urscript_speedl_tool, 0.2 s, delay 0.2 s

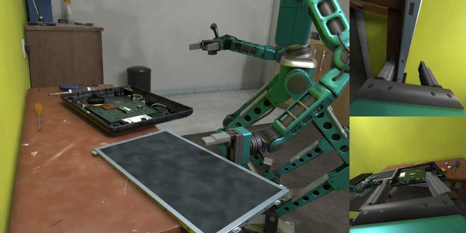R 124 122 1350, -68 7 -73, -73 7 68, 94. L 99 335 679, -93 7 -35, -6 -100 -5, 61. Camera 354, 1 33 94, 100 -4 0

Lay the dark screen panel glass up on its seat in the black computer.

speedl(in_tool([0.000, 0.000, 0.000, 0.00, 0.00, 0.00]), a=5) # right
rq_move(0) # right
speedl(in_tool([0.004, -0.001, 0.013, 0.00, 0.00, 0.00]), a=5) # left
rq_move(90) # left
